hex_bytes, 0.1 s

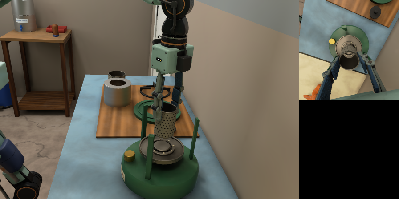R 70 338 635, 0 100 0, 74 0 67, 57. Base. Camera 568, 3 44 90, 100 -7 0

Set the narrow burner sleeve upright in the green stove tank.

8037FC855800800800A7F800800800
